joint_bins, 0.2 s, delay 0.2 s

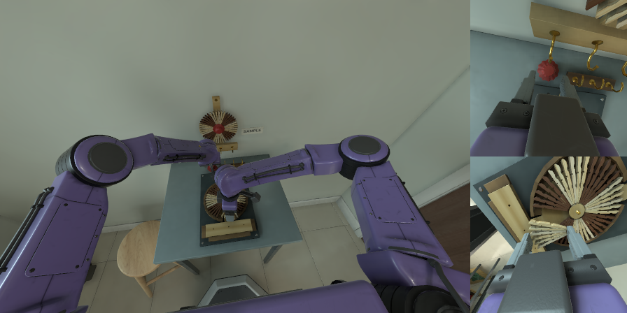R joints 96 25 69 111 -68 -84 30, 401 -28 866, 2 0 -100, 99 -16 2, 72. L joints 110 -2 34 72 -65 -41 81, 650 42 857, 45 0 -89, 1 -100 0, 52. Torso joints 747. Base. Camera 129 -10 1463, 67 -9 -73, -13 -99 0

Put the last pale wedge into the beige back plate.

127 126 127 127 125 130 128 168 128 128 128 128 128 128 128 140 128 128 128 128
